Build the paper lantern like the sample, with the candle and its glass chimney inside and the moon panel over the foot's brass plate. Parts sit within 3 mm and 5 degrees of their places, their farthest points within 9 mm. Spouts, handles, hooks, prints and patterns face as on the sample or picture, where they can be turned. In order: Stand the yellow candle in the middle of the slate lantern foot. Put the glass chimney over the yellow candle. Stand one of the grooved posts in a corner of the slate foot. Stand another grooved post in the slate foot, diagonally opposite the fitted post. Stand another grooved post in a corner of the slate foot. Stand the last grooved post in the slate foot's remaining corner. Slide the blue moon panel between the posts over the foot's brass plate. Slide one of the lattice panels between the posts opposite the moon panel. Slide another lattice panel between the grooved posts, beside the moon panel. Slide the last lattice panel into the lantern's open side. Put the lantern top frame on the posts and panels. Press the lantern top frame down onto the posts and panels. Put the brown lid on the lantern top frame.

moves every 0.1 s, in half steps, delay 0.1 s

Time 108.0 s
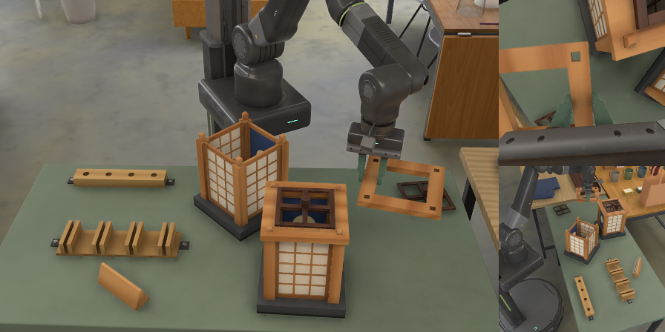C537 R563702514500600500405500530030e539606594

R448426533500510500500
R427458545499514498500
R415484553499516498500
R411496559500518500500
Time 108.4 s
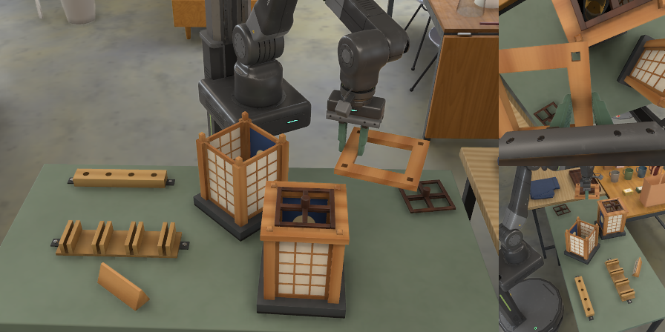C537 R551689522500600500408500539030e530596604

R411496559500518500500
R408496558500518500500
R408498558500518500500
R411498559500518500500
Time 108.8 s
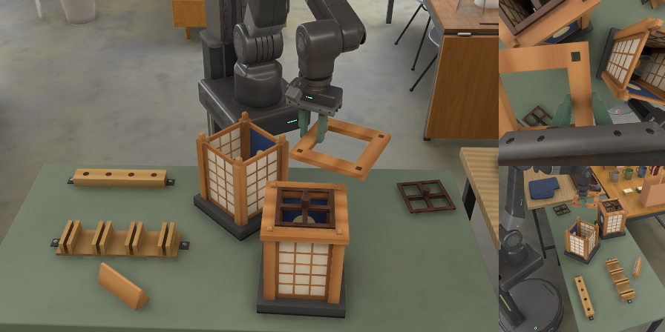C537 R530689534500600500414500551030e520589615

R411496559500518500500
R408496558500516500500
R408496558500516500500
R411496559500518500500
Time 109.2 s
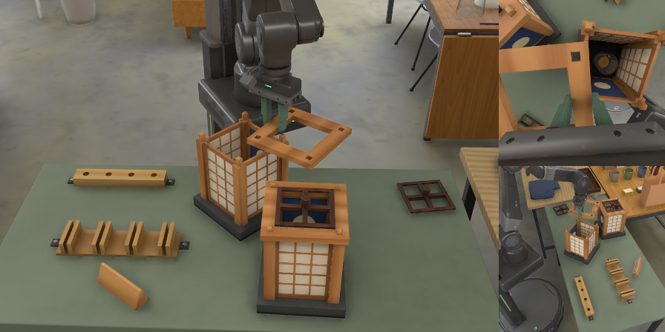C537 R510689547500600500421500562030e512584626

R411496559500518500500
R412498556500518500500
R417500553500516500500
R438512541501512502500
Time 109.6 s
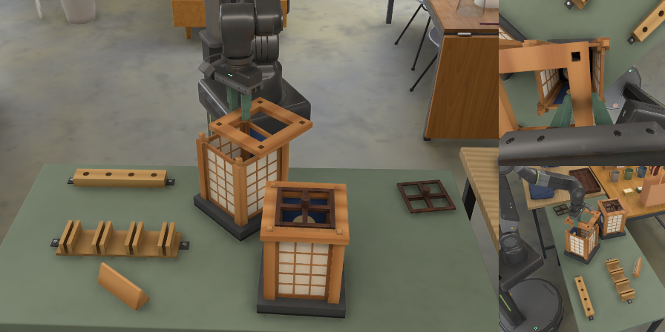C537 R490688559501600500431500572030e506581635

R460522525501508502500
R482516510
hold
hold
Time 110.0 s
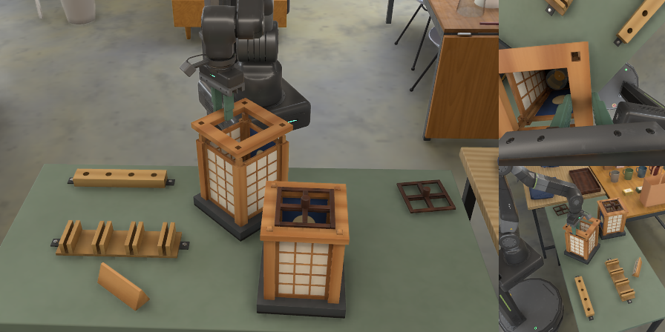C537 R483692564500600501435499576030e504581637

hold
hold
hold
R500506500497500499500
R500514500
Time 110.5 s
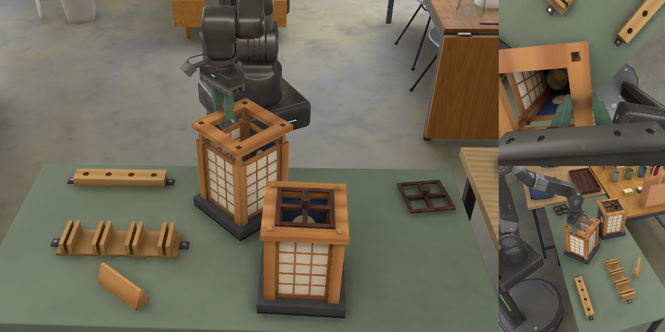C537 R483692563500600501434500575030e504581637

R500514500
R500514500
R501514502
R501514502
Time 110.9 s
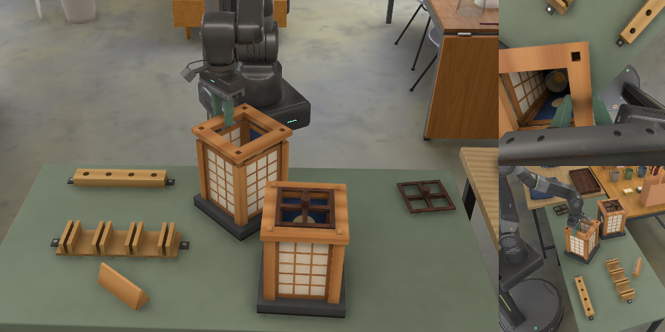C537 R483696563500600500434500575030e503581634

hold
hold
hold
R501502502
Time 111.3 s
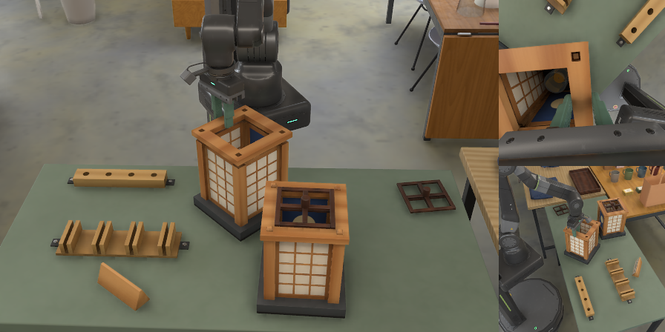C537 R483697563500600500434500575030e503582633

hold
R501510502
R501520502
hold
R501508502
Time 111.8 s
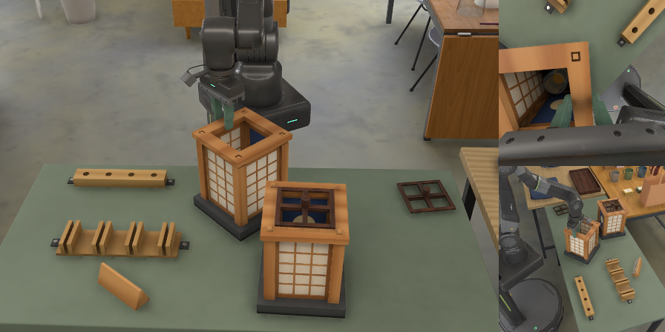C537 R483699563500600500434500575030e503582632

hold
hold
R501506502
R501512502504500501527
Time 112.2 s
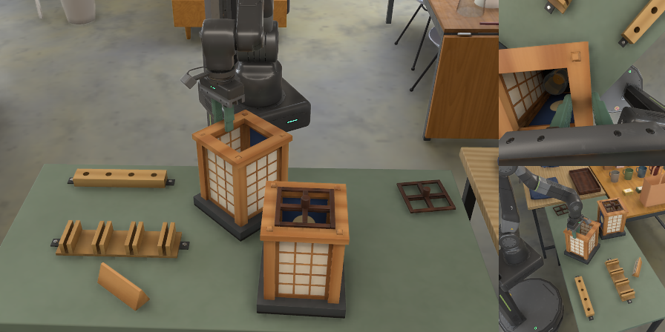C537 R483700563501600499434502575030e503582632

hold
R501510502
hold
hold
